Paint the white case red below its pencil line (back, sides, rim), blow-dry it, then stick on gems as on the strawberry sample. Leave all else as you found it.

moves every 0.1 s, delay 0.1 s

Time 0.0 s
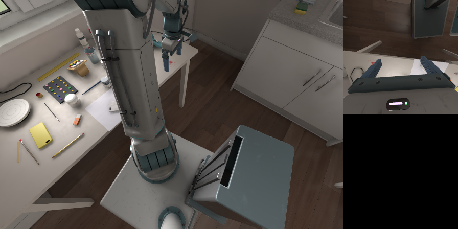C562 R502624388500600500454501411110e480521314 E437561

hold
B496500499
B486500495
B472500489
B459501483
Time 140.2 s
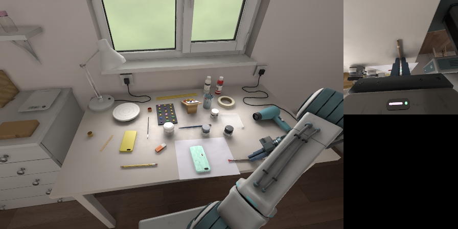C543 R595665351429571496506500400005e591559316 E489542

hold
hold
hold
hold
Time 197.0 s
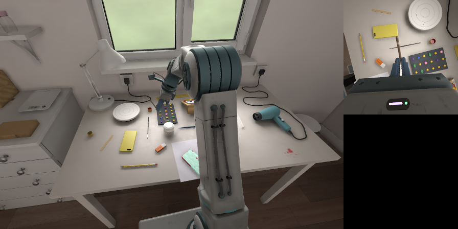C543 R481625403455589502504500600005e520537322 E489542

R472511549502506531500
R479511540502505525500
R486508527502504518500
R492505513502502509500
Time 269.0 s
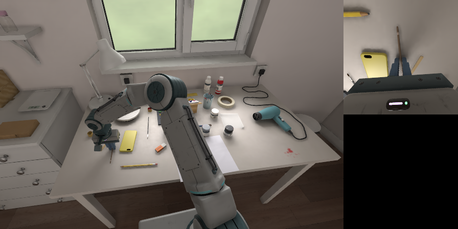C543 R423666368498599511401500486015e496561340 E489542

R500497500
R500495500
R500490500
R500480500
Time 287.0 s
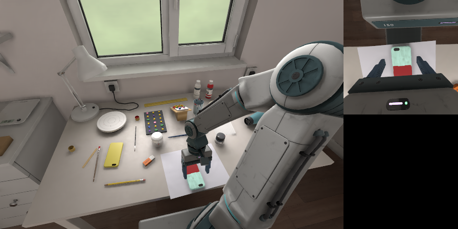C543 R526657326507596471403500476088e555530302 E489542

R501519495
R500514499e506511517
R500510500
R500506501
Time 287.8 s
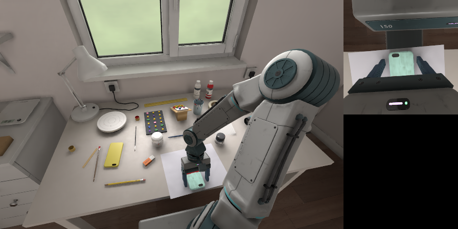C543 R527666324509593465403500476088e559537315 E489542

hold
hold
R500502500
R500501500
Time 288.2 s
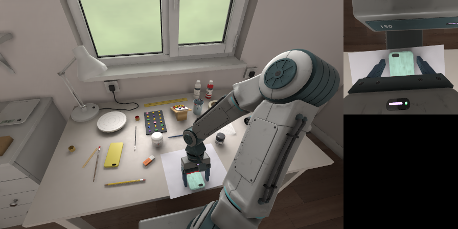C543 R527666324509593465403500476088e559537315 E489542

R500500500
R500499500
hold
R500499500
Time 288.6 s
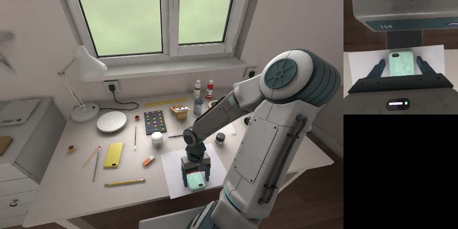C543 R527666323509593465403500476088e559537315 E489542

hold
hold
R500500500500500500496
hold
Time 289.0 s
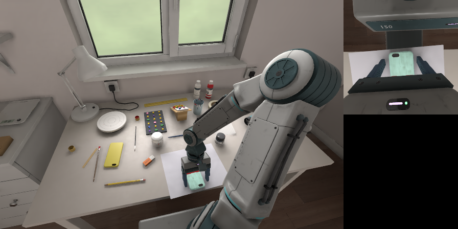C543 R527666323509593465403500476088e559537315 E489542

hold
R500500500500500500496
hold
R500500500500500500496
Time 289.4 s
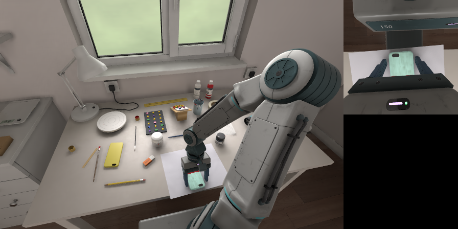C543 R527666323509593465403500476080e559537315 E489542

hold
R500500500500500500496
hold
R500500500500500500496
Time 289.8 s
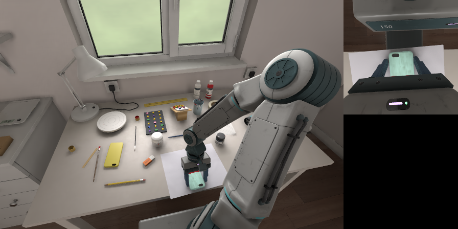C543 R527666323509593465403500476072e559537315 E489542

hold
R500500500500500500496
hold
hold
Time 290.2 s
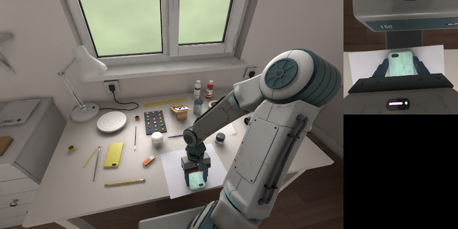C543 R527666323509593465403500476069e559537315 E489542

hold
hold
R500495500
R501489501
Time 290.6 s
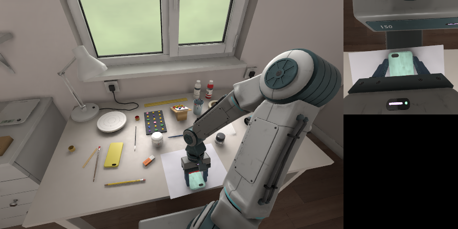C543 R527666323509593465403500476069e559537314 E489542

R504480507498503500500
R509474514496506499500
R514469522494510499500
R517468528492513499500e512502494
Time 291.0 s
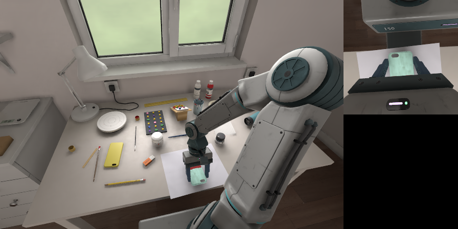C543 R529657327507592462402500481069e559533307 E489542

R519468532491515499500e516507502
R520471534490516499500
R522477537490517500500
R523484541489518501500
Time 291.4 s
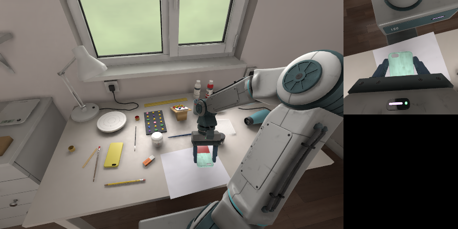C543 R536645339500587451400500500069e564536308 E489542

R524488543488518502500
R524490543488519502500
R524493543489519503500e522535529
R524497544489519503500e522540530
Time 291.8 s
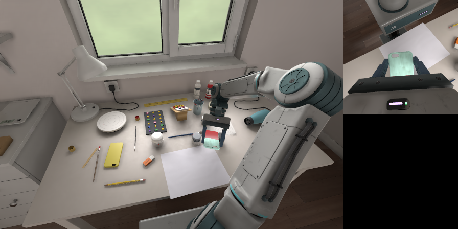C543 R546639356483578440404499527069e573546319 E489542

R523504544490519504500
R523511545490519505500
R523515545490519506500
R521516543491518506500
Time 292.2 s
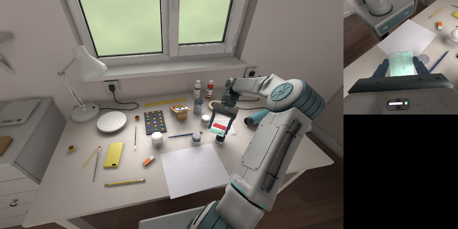C543 R556640375461567437415500552069e581564332 E489542

R516513534493515505500
R511509523496510504500
R505505512498505502500
hold
